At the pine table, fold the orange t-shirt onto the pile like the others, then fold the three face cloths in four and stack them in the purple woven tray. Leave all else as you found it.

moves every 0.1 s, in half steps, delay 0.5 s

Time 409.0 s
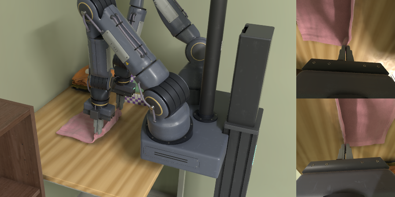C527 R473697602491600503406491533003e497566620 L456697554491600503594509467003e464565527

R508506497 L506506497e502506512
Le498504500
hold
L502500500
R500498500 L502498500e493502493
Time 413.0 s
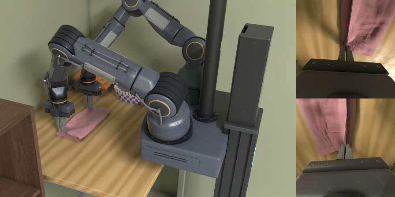C527 R437706617499600500406499534003e488590638 L417706571500600500594500466003e442593520

R500496500500500500531 L500496500500500500531
R498496500 L500496498
R498496500500500500517 L498496500500500500521
R498498500 L498496500
R496498501 L496498501
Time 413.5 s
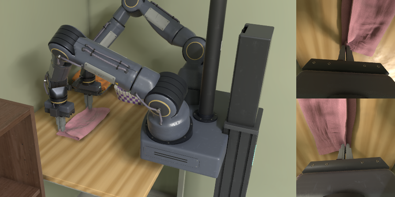C527 R437706617500600500406500533007e487591638 L416706571500600500594500466004e442593520

R492498501 L492498501
R490498503 L490498503500500500497
R487498506 L487498506
R485498506500500500496 L485500506
R483500506 L483500506
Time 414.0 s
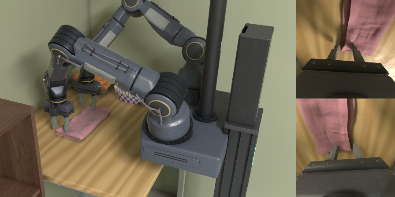C527 R436706618500600500406500533046e487591638 L416706571500600500594500466046e442593520

R483498506500500500494 L483498506
R482498504 L485498506500500500497
R486496504 L486496504500500500495
R490486503 L488486504
R492476503500500500496 L492476503
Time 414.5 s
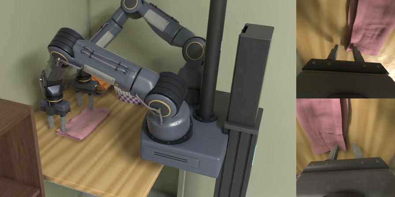C527 R432706619500600500406500533046e487593638 L412706572500600500594500466043e441596520

R494472501 L494470503
R498474500 L496474501
R500482500 L500484500
L502494500500500500497
hold
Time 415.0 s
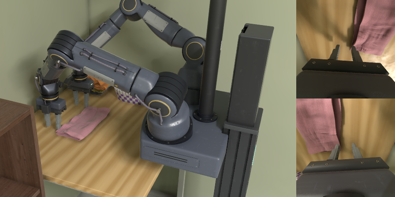C527 R428704621501600500406501533036e485595638 L407704574501600500594499466038e441598521

L502498500500500500497
hold
hold
R504494501500504500500 L504496498500496500500
R506486503500508500503 L506494497500490500500
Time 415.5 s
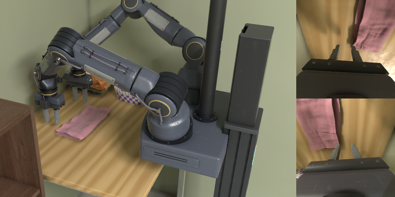C527 R427700621501600500406501533036e487592638 L407700574500600500594500466037e441595521

R511478509500514502500 L507490495500484500503
R516472512500518502500 L509488493502480500500
R518464516502522500500 L513486492502474500500
R522462517502526500500 L515486492502470500500
R525462521500530500500 L515486492502468500500
R525462523500530500500 L515486490502466500500
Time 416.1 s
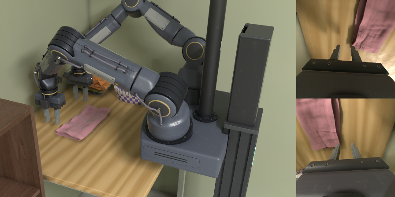C527 R428698621501600499407501536036e487591638 L407699574501600500595499470035e442594521

R525466521500528500500 L515490492502468498500e503490492
R525472523500528500500 L515492494502470498500
R527478525500528500503 L513496494502470498500
R530480526500528500500e526484513 L515498494502470498500
R532482528500530500500 L515500492502470498500
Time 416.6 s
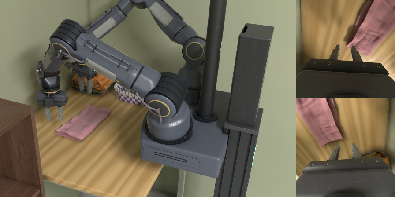C527 R434688627500600500419500559039e494582639 L410696572500600502600500498038e444589519

R534486532500532500500 L515500492502470498500
R537484536500534500500 L515502494502468498500
R542484541500534500500 L517504492502464498500
R544486541500534500500 L517502492502464498500
R544486541500536500500 L517502494501466496500
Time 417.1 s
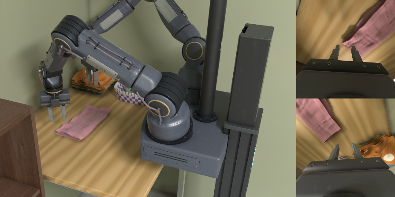C527 R441682634500600500438500578042e501575641 L414695570502600504596497527038e446585518

R544486543500536500500 L517502494501464496500
R544488543500534500503 L517504492501464496500
R544488543500534500500 L517504492501466496500
R544488541500534500500 L515504492501468496503
R541490539500532498500 L515502494502470498500
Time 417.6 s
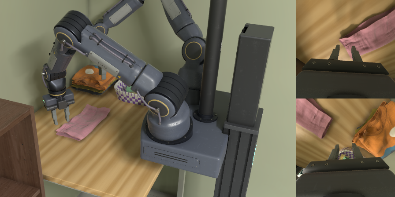C527 R450679643500600500463500593042e510569643 L418696569502600506584495554038e448582518

R537490538502528498500 L515502494502472498500
R532492532502526500500 L511502493502476498500
R530492526500522500500 L511502494502478498500
R527492525500518500500 L509502495502480498500
R523494521500516500500 L508502497502484498500
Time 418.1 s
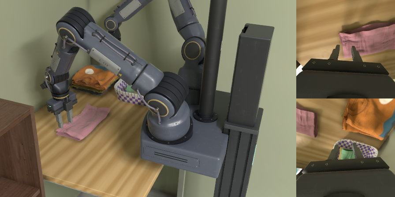C527 R463675657500600500499500600045e520564645 L422697567504600508559491580038e449579519

R514496512500512500500 L506500497502490498500
R509498507500506500500 L504500498500494498500
hold
R504498499
L502498498
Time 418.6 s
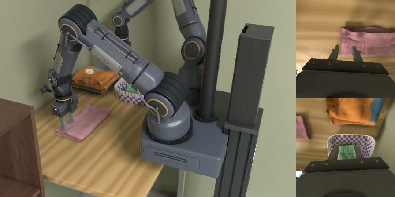C527 R471673665500600500521500598045e525562646 L425698566504599511540489591041e451577520

hold
hold
hold
R500498498
R499498496
hold
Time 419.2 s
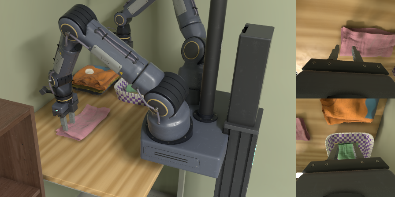C527 R472673667500600500525500597045e527561646 L426698566504599511536488592041e451577520

R502498498
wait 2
L504518498502500502500
L504536498
L504542498502500500500
L502538498504502499500
L502522498
hold
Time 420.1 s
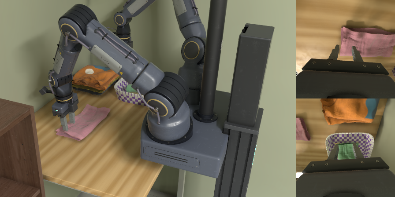C527 R472673667500600500525500597045e526561646 L426698566504599511536488592041e451577520

hold
hold
L502500498
L502504498
L502506498
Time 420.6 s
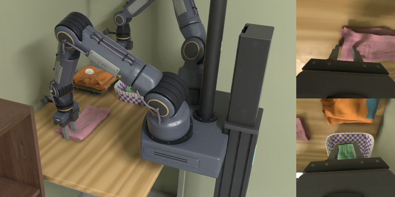C527 R472673667500600500525500597045e526561646 L426707566504599513537486592041e447584522

L500506498
hold
L502502500
L502502500
L502502498
L502502498
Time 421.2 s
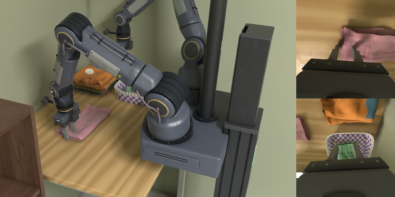C527 R472673667500600500525500597045e526561646 L426708566504599513537486592041e447584522

hold
L502504498
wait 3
L502504500500500500495
L502504502
L504504503500500500490
L505502505
L504502503500500500495
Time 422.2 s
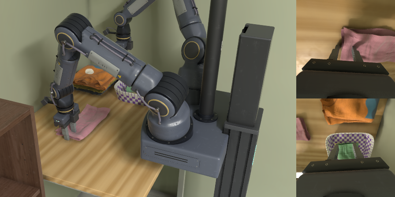C527 R472673667500600500525500597045e526562646 L426709566504599513537486592041e447585522

L505504505
L504504503500498500495
L504504503
L502504502500500500495
L504504503
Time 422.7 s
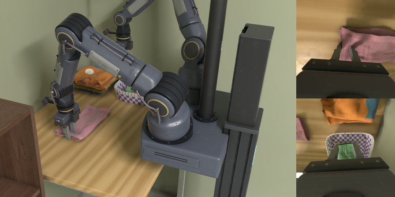C527 R472673667500600500525500597045e526562646 L427709566504599513537486592031e447585523

L504504503500500500492
L505504505500500500492
L502504502498500500495
L502504502500500500495
L502504500500500500495
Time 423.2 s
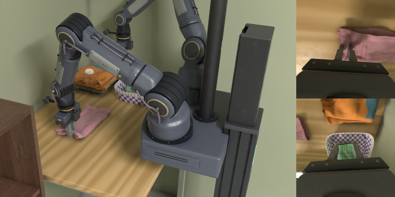C527 R472673667500600500525500597045e526562646 L427709568504599513537486592017e447585524

L502502500500500500495
hold
hold
L504492501498496500500
L505486505498492500500
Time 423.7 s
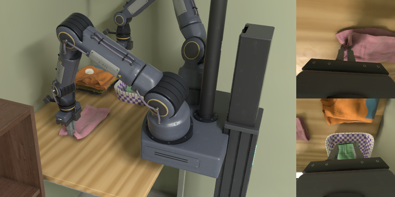C527 R472673667500600500525500597045e526562646 L428709569505599514537486592009e447585525

L507480509498494500500
L509476511498498500500
L510472513498500502500
L508470517498500502500
L511468521496500501500
L513470525
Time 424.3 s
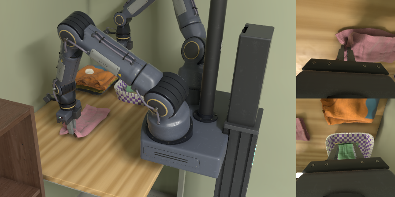C527 R472673667500600500525500597045e526562646 L428707570504599513534487593008e449584526

L516470528498500500500
L516472532498500502500
L519476536496500502500
L519478538
L521484540498500500500
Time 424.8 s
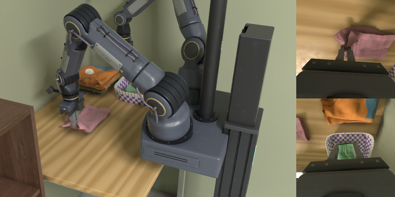C527 R472673667500600500525500597045e526561646 L430700575503599510533489594008e453579529

L522488542498502500500
L522494542496502501500
L522498542496500502500
L519502540
L519506538498500500500
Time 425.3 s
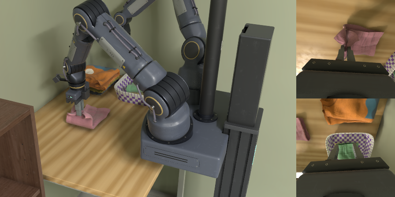C527 R472673667500600500525500597045e526561646 L435693584502600508533492594008e459575536

L519512536498500500500
L518516532498500502500
L516516528498500502500
L514518526498500502500
L513520521496500501500
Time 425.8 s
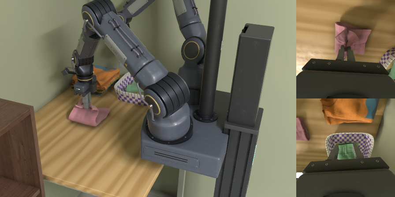C527 R472673667500600500525500597045e526561646 L440692596501600505534495594008e464577545

L510520517
L508518515
L507518511498500502500
L505516507
L505514505
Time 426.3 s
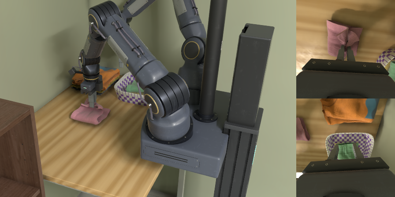C527 R472673667500600500525500597045e526561646 L444697606500600502533498594008e467582554

hold
hold
hold
hold
hold
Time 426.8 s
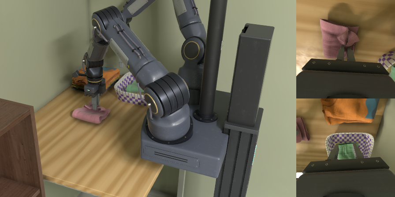C527 R472673667500600500525500597045e526561646 L446702610500600500534500594008e468588559

hold
L500498498500500500510
L500496498500500500514
L500496498
L500496498500500498525
L500496498
hold
L502498498
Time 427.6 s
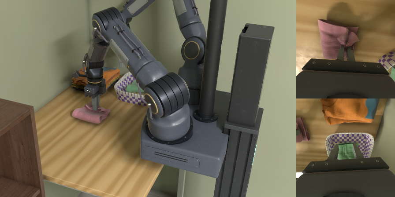C527 R472673667500600500525500597045e526561646 L446703610499600500534500594008e468588559

L502498498500500500511
hold
L502498498500500502512
hold
hold
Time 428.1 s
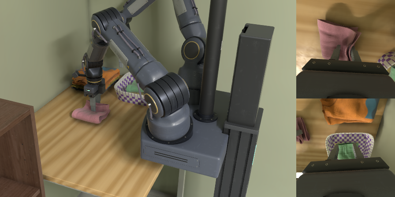C527 R472673667500600500525500597045e526561646 L446702610500600500534500594033e468588559

hold
hold
L502500502500500500495
L503500506500500500490
L506500511
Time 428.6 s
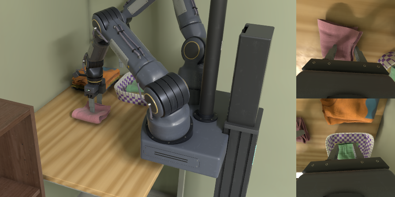C527 R472673667500600500525500597045e526561646 L446702610500600500534500594056e468588559

L508498515500500500490
L509498519500500500494
L509500521500500500489
L511500521
L509500519502500500489
L508500515
L508496513
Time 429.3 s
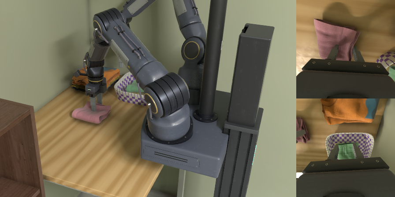C527 R472673667500600500525500597045e526561646 L447703613500600500534500594046e469590561

L505484509502500498500
L503472506504500498500
L501466504504500499500
L502468502504500499500
L502478500
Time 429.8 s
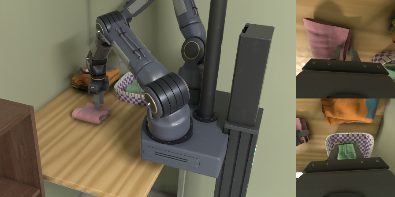C527 R472673667500600500525500597045e526561646 L449703619500600500534500594030e471593564

hold
hold
R499498496500502500500 L501492490
R499498492 L499484480502500500503
R496500486 L496474470
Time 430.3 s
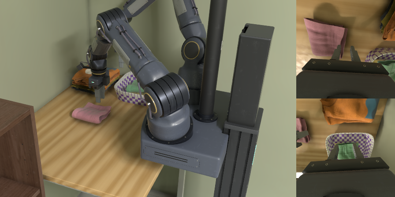C527 R472673667500600500525500597045e526561646 L450697621501600502534498594030e471589562

R496500482500502500500 L497470460500500500504
R493500481 L496468454
R491500477500502502500 L493470448500502500503
R488502469502502502500 L495474444
R483504462502504500500 L494476438500500502500
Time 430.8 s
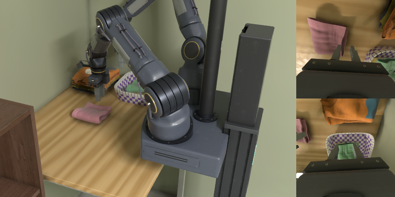C527 R472673667500600500526500597045e526561645 L450694619502600503534496594030e471586560

R475506449 L495476430499502504500
R470506439502502500503 L496478422499504504505
R466508428504502499500 L497478414499506504500e497460442
R464512422504504498500 L494480410499506504503
R463512420504504498500 L494482410499506504500
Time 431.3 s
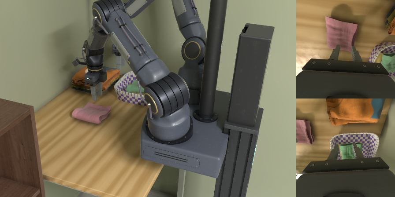C527 R470674661500600501528500596045e524561644 L448687607502600504534496594037e470576551

R464512422506502499503 L496484410499504504503
R464514422506502499500 L499486411499504506500
R466516428504504499500 L497488416499506506500
R469520431504502499500 L495490416501506504500
R469524433506502499500 L495492416501504504505
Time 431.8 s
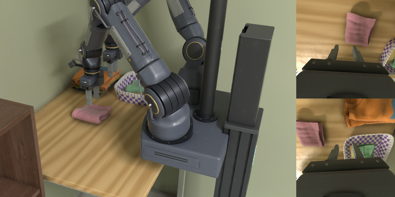C527 R461677644501600503530497595045e515561637 L447681585498600503538498592045e471564536

R468530427508502499500 L496492410501506504500
R468534427508502497500 L496492408501506504500
R469536429508502497500 L496494408501506504500
R471538431506502499500 L497494414501506504505
R474536439506502499500 L496494422499504504500
